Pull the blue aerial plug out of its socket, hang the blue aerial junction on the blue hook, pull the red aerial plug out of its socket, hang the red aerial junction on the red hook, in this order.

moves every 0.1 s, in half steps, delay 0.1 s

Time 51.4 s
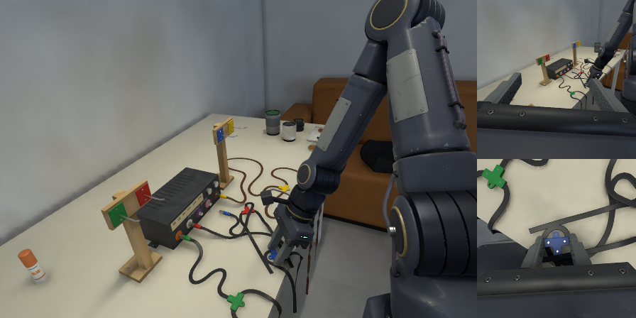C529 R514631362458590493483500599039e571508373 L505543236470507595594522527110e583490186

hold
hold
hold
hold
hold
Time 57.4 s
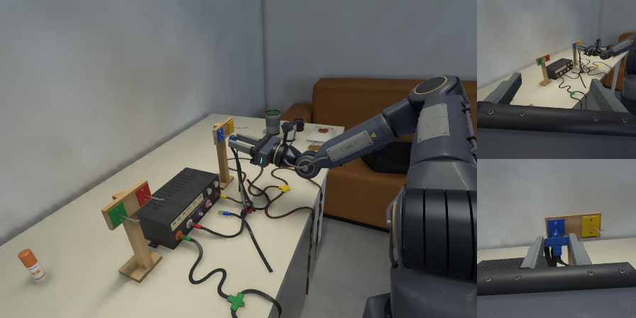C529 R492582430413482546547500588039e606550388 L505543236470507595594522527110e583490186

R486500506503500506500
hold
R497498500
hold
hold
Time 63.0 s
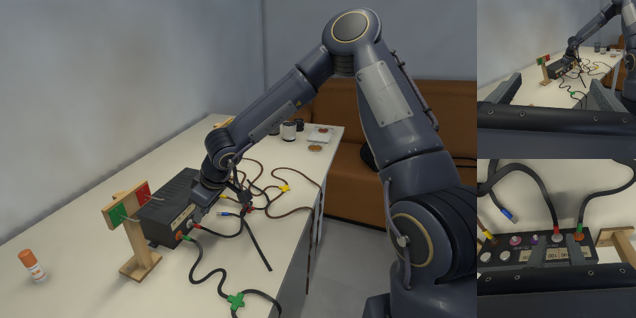C529 R469614383464592518454500411030e554515379 L505543236470507595594522528110e583490186

hold
R503498500
hold
R503498500
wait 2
R494516503
R489536506
R486544509e484546532
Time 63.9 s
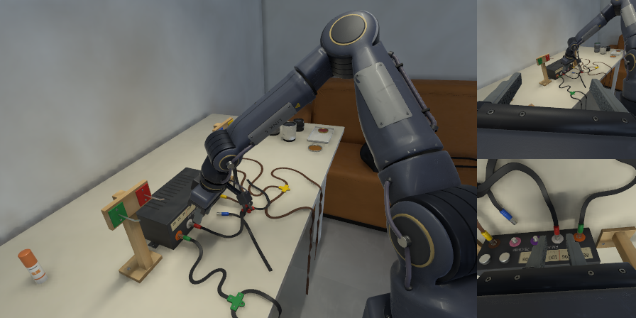C529 R468617384464591518454500411030e553516380 L505543236470507595594522528110e583490186

R486540509e485546530
R489534509e485538522
R490528504e489534517
R494514503e496524513
hold
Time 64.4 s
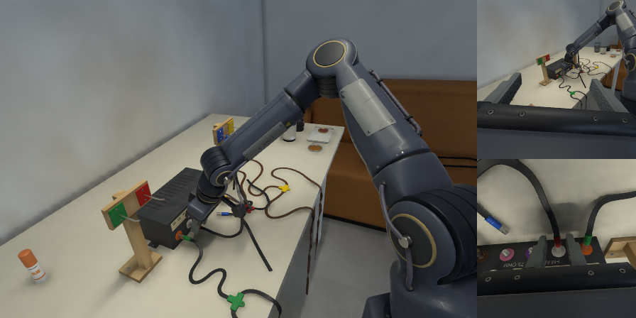C529 R465627386464592518454500411030e549527386 L505544236470507595594522528110e583490186

hold
R503498497501500501470
hold
R501498499500500500500
hold
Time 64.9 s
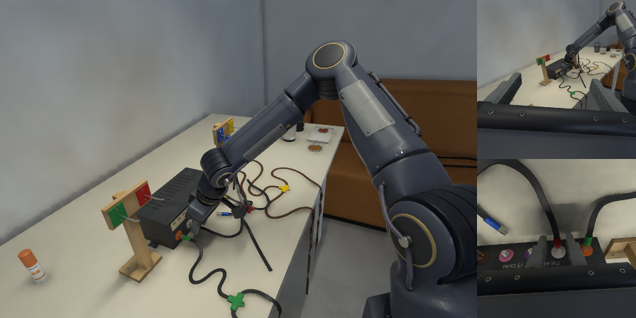C529 R465627386464591519454500411023e549528387 L505544236470507595594522527110e583490186

hold
hold
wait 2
R513498495
R524498490
R534498485
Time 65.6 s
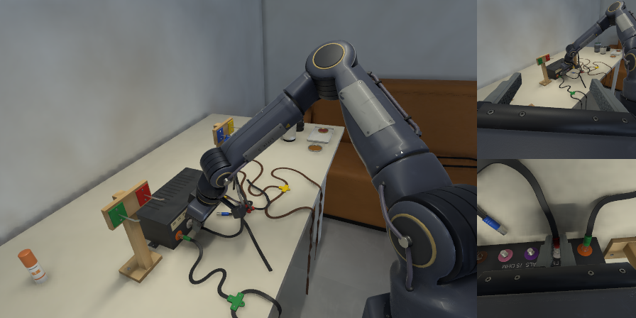C529 R464627386463591519455500411010e549528387 L505544236470507595594522528110e583490186

R541500483
R541508489
R547516495
R537518496
R521518498500500500511
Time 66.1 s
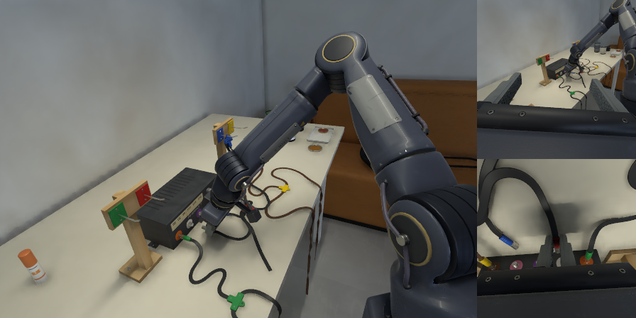C529 R474629383464591519454500411010e554525386 L505544236470507595594522527110e583490186

hold
R504502498
hold
hold
hold
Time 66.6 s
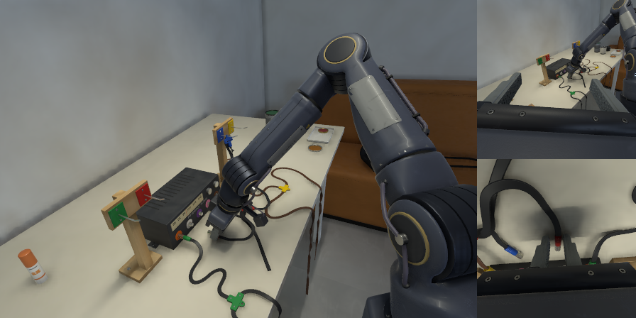C529 R477631383464591519454500411021e555526387 L505543236470507595594522528110e583490186

hold
hold
R511476500
R521452501500504500500
R540434516499520499500
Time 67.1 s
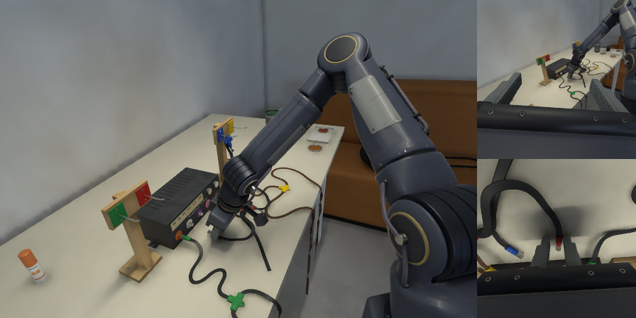C529 R478630383464591519454500411021e556524386 L505544236470507595594522527110e583490186

R556430534496538496500
R568442556496554496500
R572460572496564496500
R570484580497568497500
R560506574500564500500e500496494
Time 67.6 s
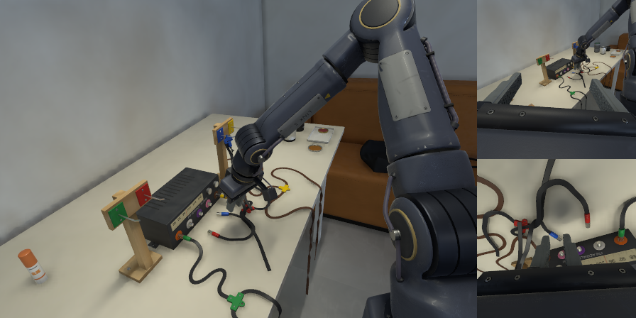C529 R492615394475593528424500434021e566509375 L505543236470507595594522527110e583490186

R542520554503552500500
R525524532503536500500
R510516512501518499500e498518517
R504504504
hold
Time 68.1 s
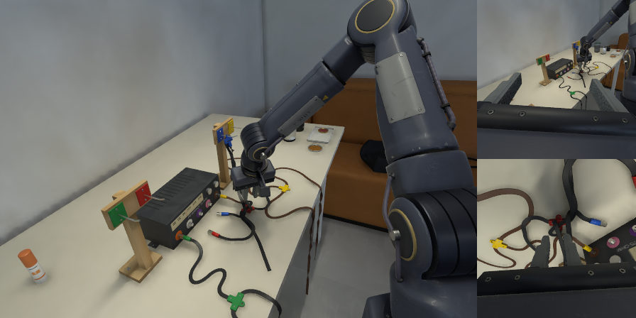C529 R502619407489593536405500470021e565511377 L505544236470507595594522528110e583490186

R501498499
hold
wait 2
R501500499
hold
hold
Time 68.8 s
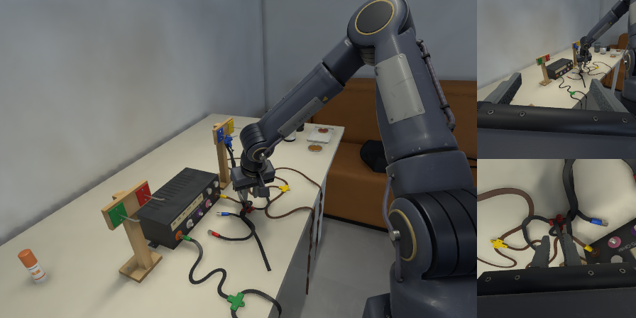C529 R502619407489593536405500470021e565512377 L505543236470507595594522527110e583490186

R501498499
hold
R503508503501502501500
R503524511500504500500
R502536518499504501506e501538534
R496536518e504546537
R492530512500502500526e501542531
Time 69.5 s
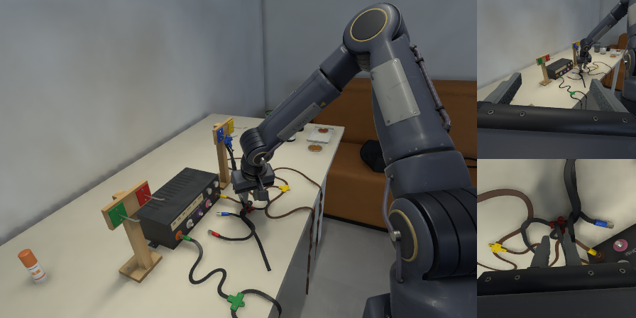C529 R502624409490593536404500472021e565516381 L505543236470507595594522527110e583490186

R486518500
R487508496
R494502497
hold
hold
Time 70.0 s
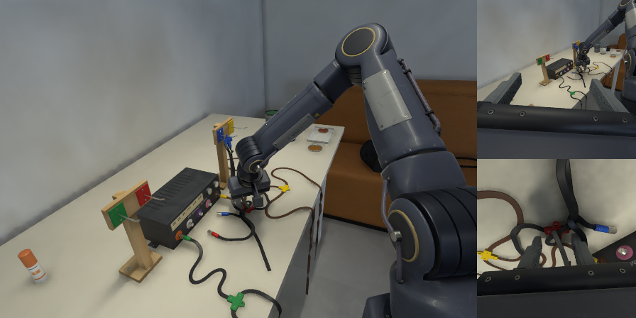C529 R499629410490593536404500473047e564522386 L505543236470507595594522527110e583490186

hold
hold
hold
hold
hold
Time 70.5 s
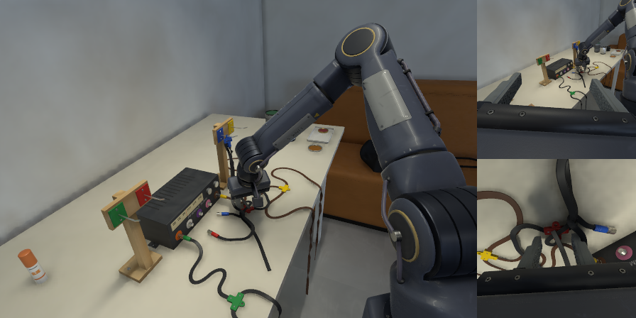C529 R499629410490593536404500473047e563522386 L505543236470507595594522527110e583490186

hold
hold
hold
hold
hold
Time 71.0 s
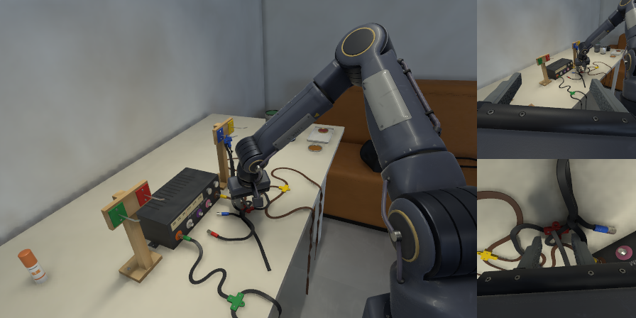C529 R499629410490593536404500473047e564522386 L505543236470507595594522527110e583490186

hold
hold
hold
hold
hold
hold
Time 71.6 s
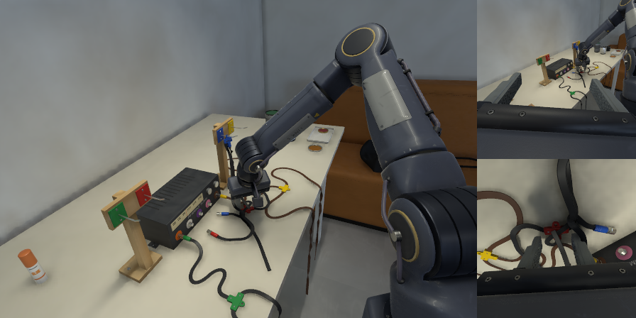C529 R499629410490593536404500473047e563522386 L505543236470507595594522527110e583490186

hold
hold
hold
hold
hold
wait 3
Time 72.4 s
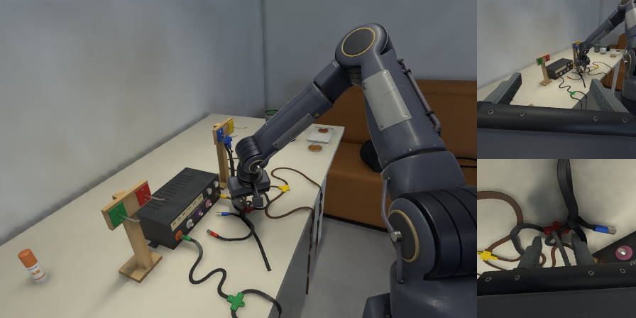C529 R499629410490593536404500473047e563522386 L505543236470507595594522527110e583490186

hold
hold
R501504499
R501512499
R500516500
R500514500501498501500e505520513
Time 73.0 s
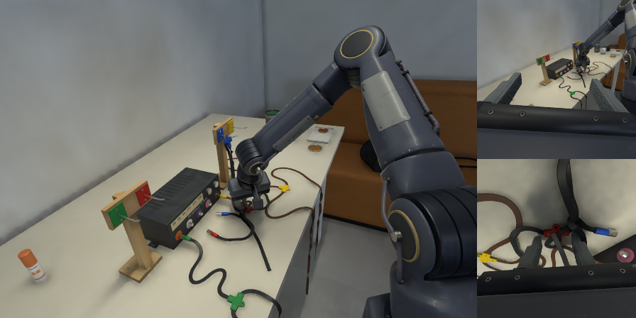C529 R499630410490593536404500473047e563523386 L505543236470507595594522527110e583490186

hold
R503502500500500500500
hold
R501502499500500500460
R501502499500500500460
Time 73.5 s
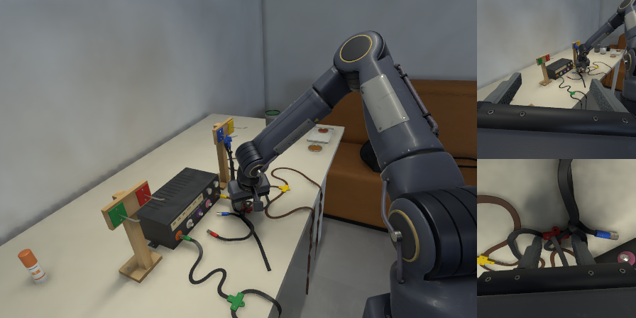C529 R499632410490593536404500472046e564526388 L505543236470507595594522528110e583490186

R501502499500500500460
R503502500499500501460
R503502500499500501490
R503502500500500500490
R503502500500500500490
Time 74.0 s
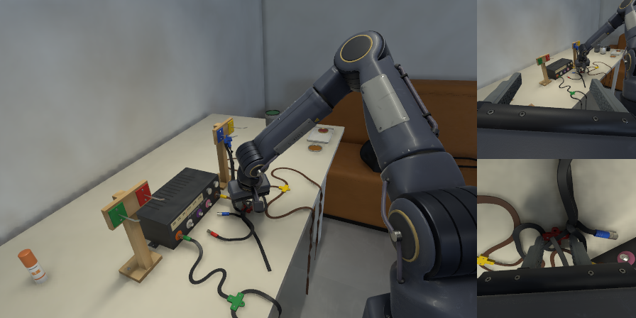C529 R499632410489593536404500472039e564526388 L505543236470507595594522527110e583490186

hold
hold
hold
hold
hold
hold
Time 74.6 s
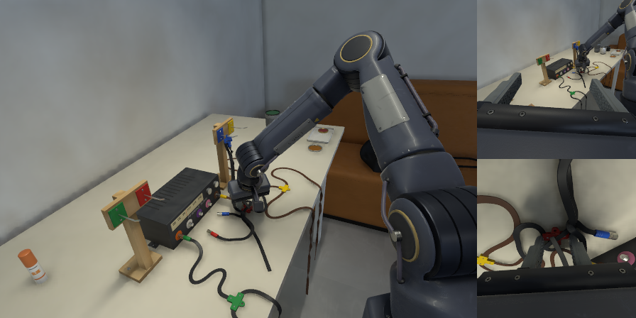C529 R499632410489593536404500472039e564526388 L505543236470507595594522527110e583490186

R507484501
R511466503
R514452502
R516448501
R517440497
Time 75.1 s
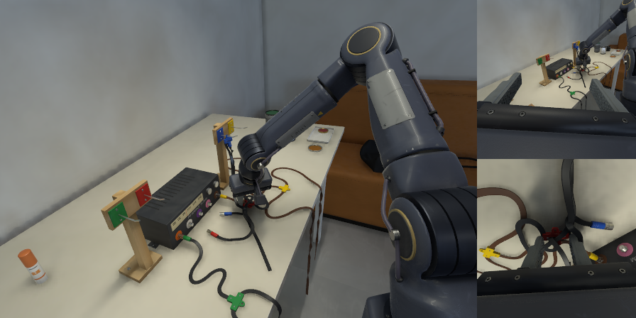C529 R501626411489593536404500472039e567521385 L505543236470507595594522527110e583490186

R518430495
R518422492e517438444
R518420492
R515430493
R513452493
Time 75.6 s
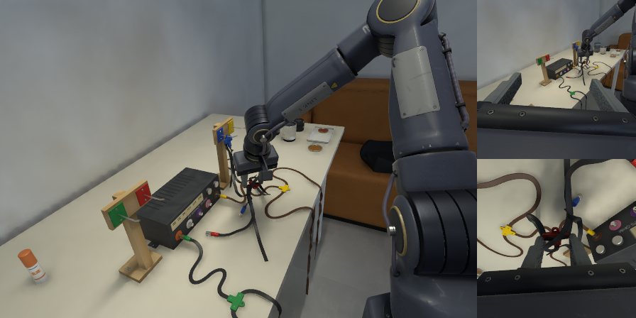C529 R505607409489593536404500472039e572506372 L505543236470507595594522527110e583490186

R507474496
hold
R500498500
hold
hold
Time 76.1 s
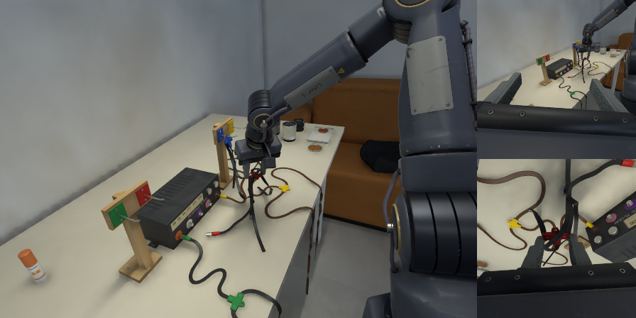C529 R506601408489593536404500472039e574502367 L505543236470507595594522527110e583490186

hold
hold
hold
hold
hold
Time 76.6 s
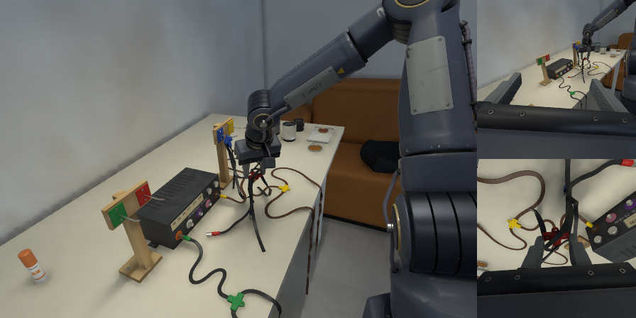C529 R506601409489593536404500472039e574502367 L505543236470507595594522527110e583490186

hold
hold
hold
hold
hold
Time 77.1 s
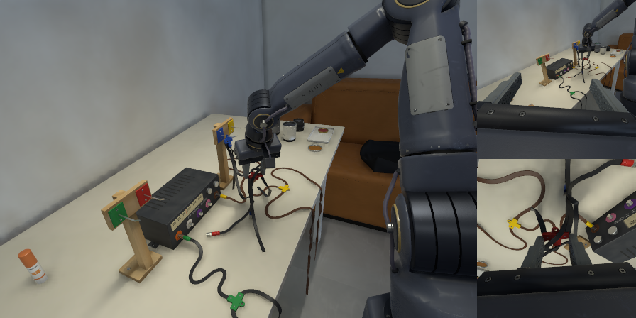C529 R506601409489593536404500472039e574502367 L505543236470507595594522527110e583490186

hold
hold
hold
hold
hold
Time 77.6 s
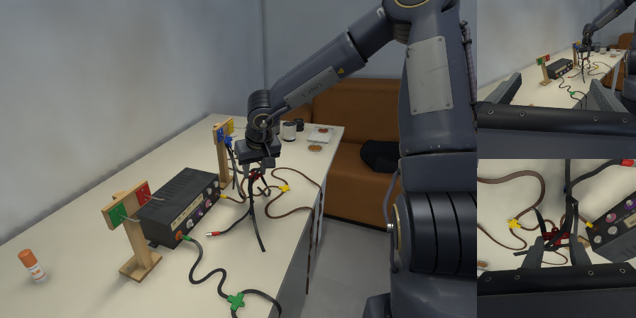C529 R506601409489593536404500472039e574502367 L505543236470507595594522527110e583490186

hold
hold
hold
hold
hold
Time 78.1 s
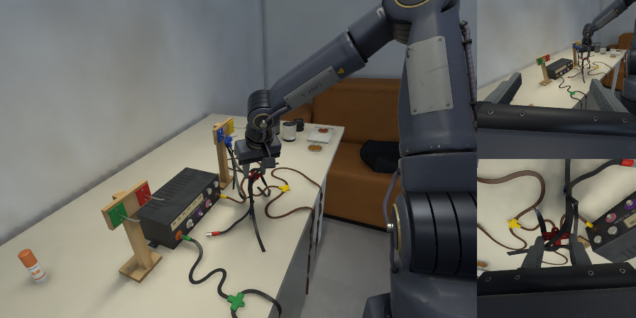C529 R506601409489593536404500472039e574502367 L505543236470507595594522527110e583490186

hold
hold
hold
hold
hold
hold
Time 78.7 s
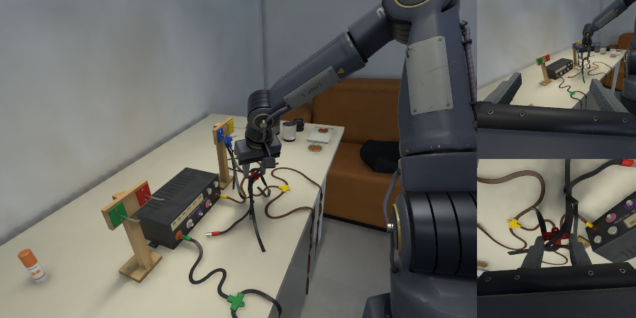C529 R506601409489593536404500472039e574502367 L505543236470507595594522527110e583490186

hold
hold
hold
hold
hold
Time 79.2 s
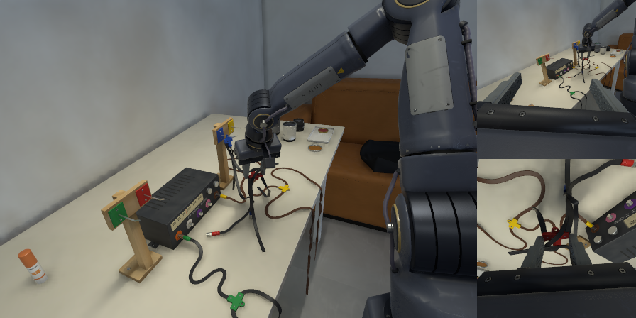C529 R506601409489593536404500472039e574502367 L505543236470507595594522527110e583490186

hold
hold
hold
hold
hold
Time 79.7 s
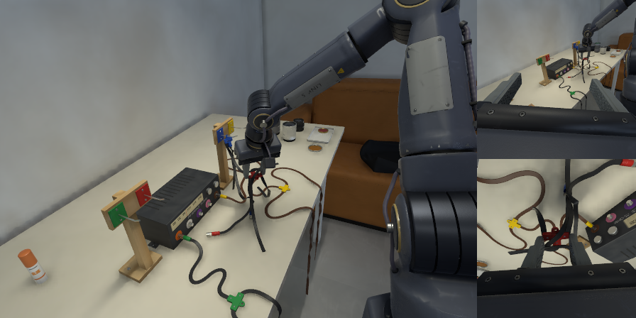C529 R506601409489593536404500472039e574502367 L505543236470507595594522527110e583490186

R500498494
R489500473
R475502448501502501500e477492489
R466502432502512507500e468488484
R461502422500524517500e467486482
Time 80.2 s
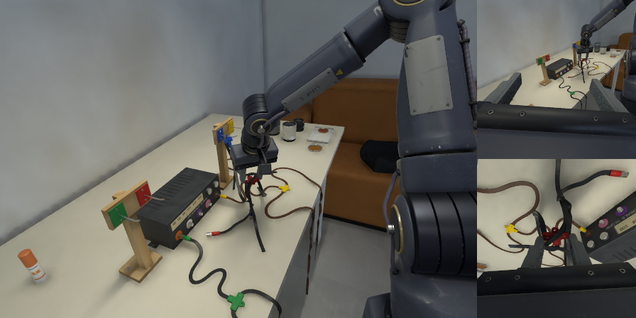C529 R502601401489592537404499474039e571501366 L505544236470507595594522528110e583490186

R460500423499542530500e468484478
R460498426500556541500
R462494433497560547500
R465492439494558550500
R466492443493558554500
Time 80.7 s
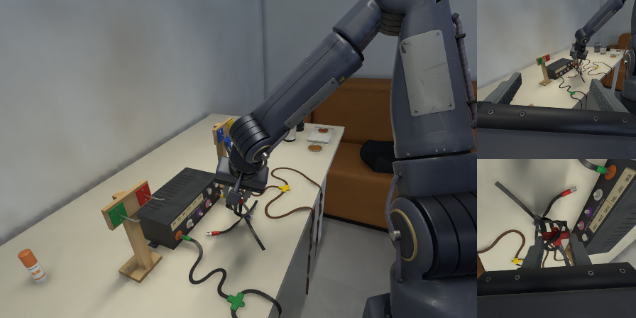C529 R492601382477587544407468516039e564498361 L505544236470507595594522528110e583490186

R466490443491556555500
R466488446487552557500
R466486448483550561500
R468484456480544561500e481520523
R469482457477542561500e478526529
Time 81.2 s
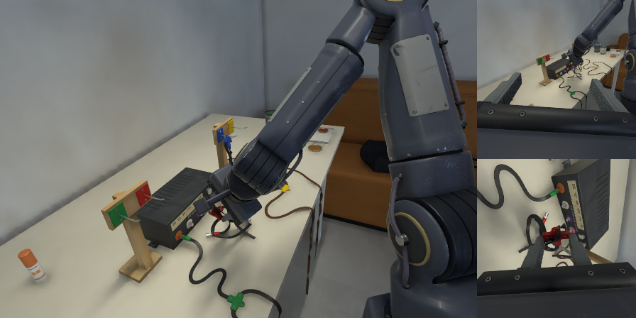C529 R482598368457575550452434557039e559500364 L505543236470507595594522528110e583490186

R471482461475538561500e475534537
R472480465473536563500e474544544
R474478470470532563500e473550546
R475478474469528562500e473554546
R475476477466522562500
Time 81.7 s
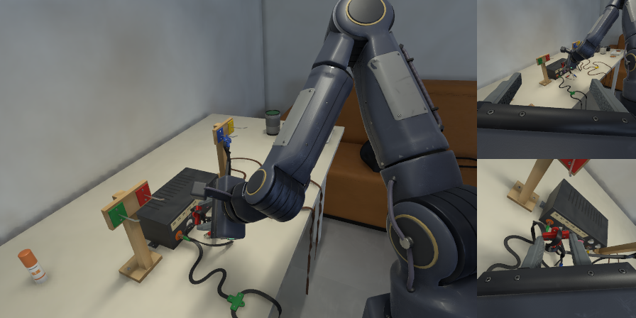C529 R474593359436557551512441580039e553510373 L505543236470507595594522528110e583490186

R477476478463518562500
R478474482462514560500
R478472485463512559500
R476468494469508547500
R476468499477504533500
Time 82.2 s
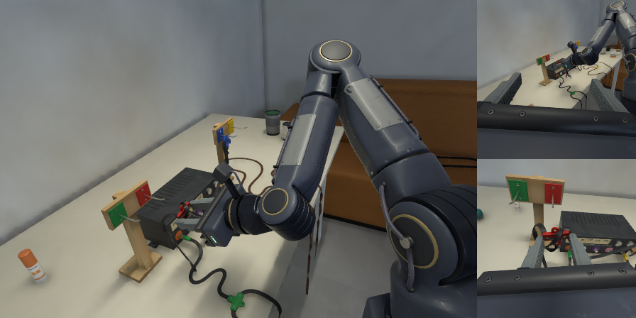C529 R468587354418533546545487588039e548528386 L505543236470507595594522527110e583490186

R486476500489502517500e504510507
R496488499496500507500e501498499
hold
R503500500
hold
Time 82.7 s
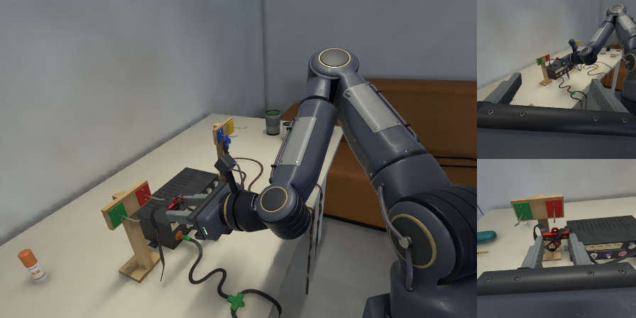C529 R465583354415527545547500589039e548532388 L505543236470507595594522527110e583490186

hold
hold
hold
hold
hold
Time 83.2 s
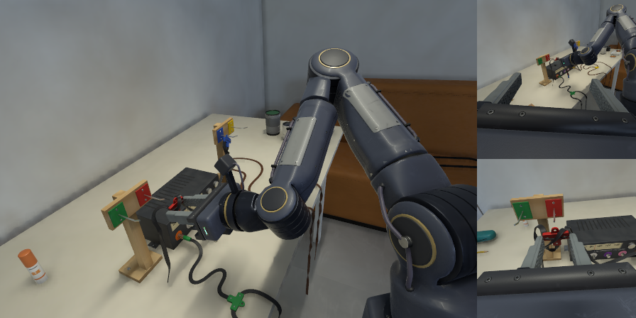C529 R465583354415528545546499589039e548532389 L505543236470507595594522527110e583490186

hold
hold
hold
hold
hold
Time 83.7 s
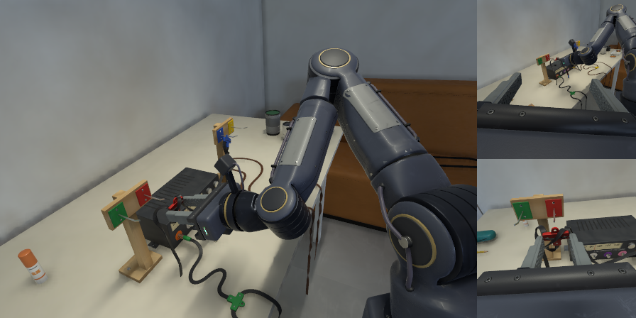C529 R465583354415528545546499589039e548532389 L505543236470507595594522527110e583490186

hold
hold
hold
hold
hold
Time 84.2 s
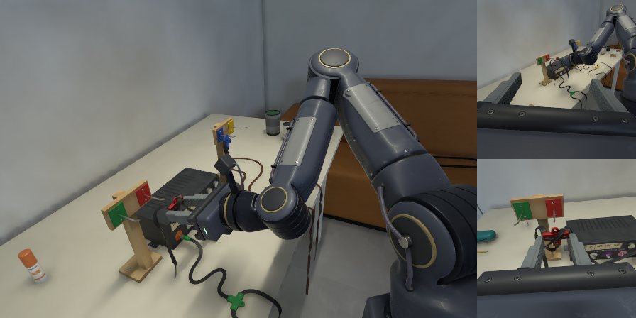C529 R465583354415528545546499589039e548532389 L505543236470507595594522527110e583490186

hold
hold
hold
hold
hold
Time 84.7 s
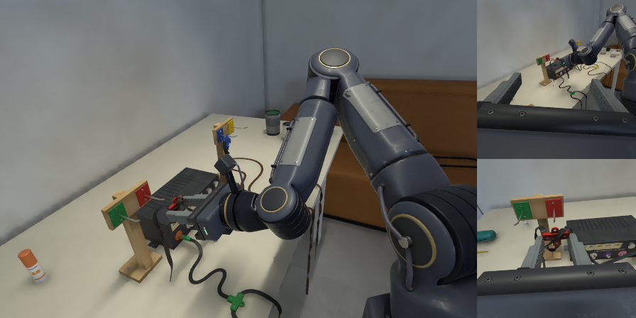C529 R465583354415528545546499589039e548532389 L505543236470507595594522527110e583490186

hold
hold
hold
hold
hold
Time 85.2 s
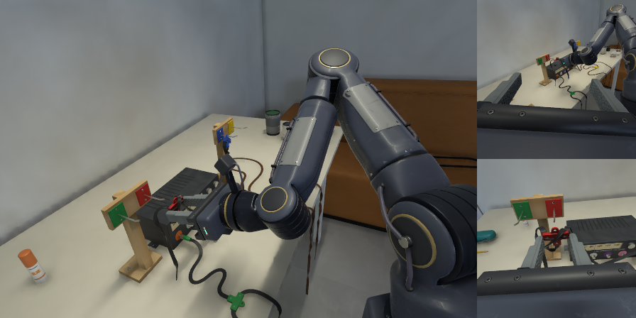C529 R465583354415528545546499589039e548532389 L505543236470507595594522527110e583490186

hold
hold
hold
hold
hold
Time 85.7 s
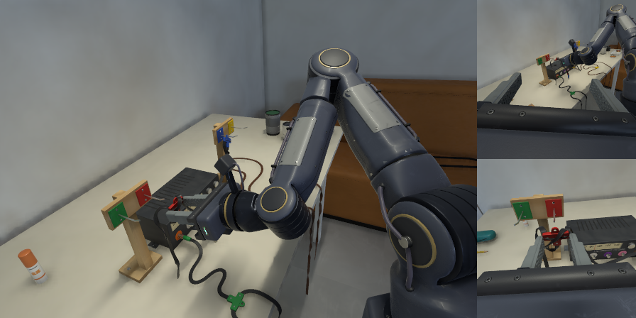C529 R465583354415528545546499589039e548532389 L505543236470507595594522527110e583490186

hold
hold
hold
hold
hold
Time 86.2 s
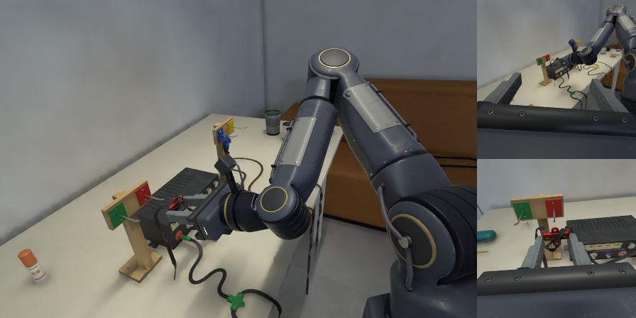C529 R465583354415528545546499589039e548532389 L505543236470507595594522527110e583490186

hold
hold
hold
hold
hold
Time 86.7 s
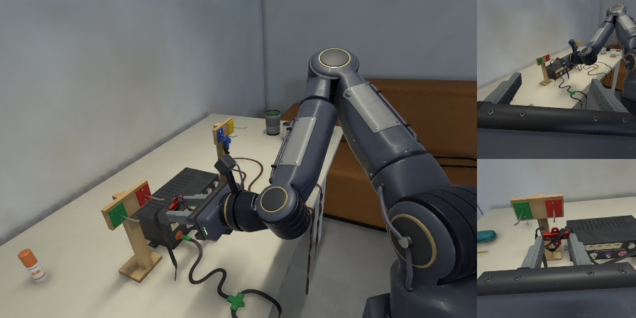C529 R465583354415528545546499589039e548532389 L505543236470507595594522527110e583490186

hold
hold
hold
hold
hold
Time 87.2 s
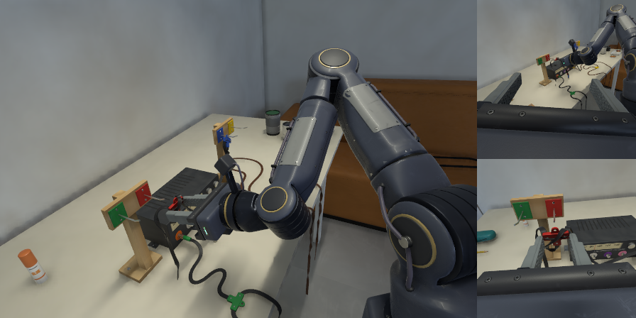C529 R465583354415528545546499589039e548532389 L505543236470507595594522527110e583490186

hold
hold
hold
hold
hold
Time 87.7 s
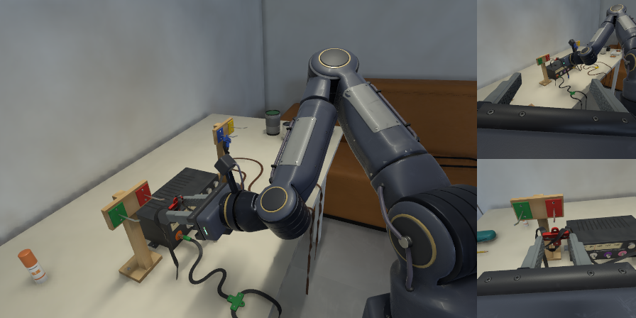C529 R465583354415528545546499589039e548532389 L505543236470507595594522527110e583490186

hold
hold
hold
hold
hold
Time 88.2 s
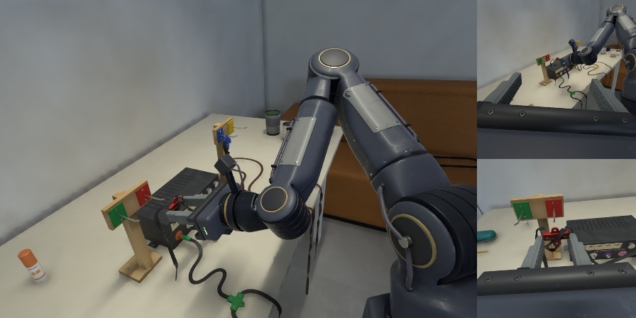C529 R465583354415528545546499589039e548532389 L505543236470507595594522527110e583490186

hold
hold
hold
hold
hold
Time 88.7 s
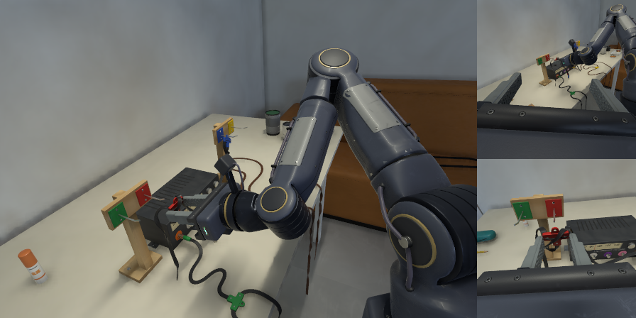C529 R465583354415528545546499589039e548532389 L505543236470507595594522527110e583490186

hold
hold
hold
hold
hold
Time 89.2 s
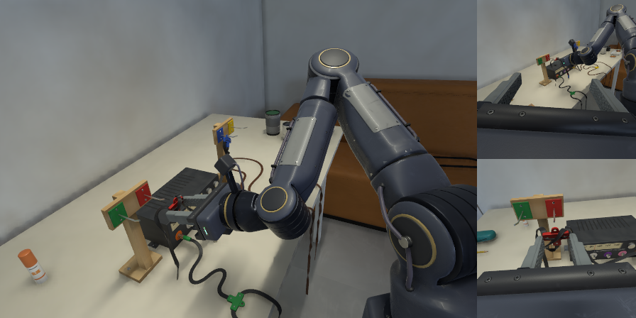C529 R465583354415528545546499589039e548532389 L505543236470507595594522527110e583490186

hold
hold
hold
hold
hold
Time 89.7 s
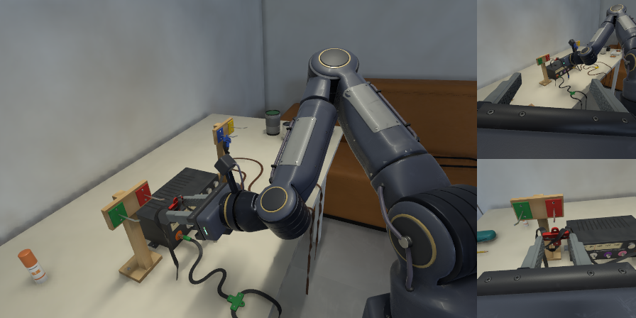C529 R465583354415528545546499589039e548532389 L505543236470507595594522527110e583490186

hold
R500498500496500490500
R499498501490500479500
R497498500484500471500
R497496500479500467500
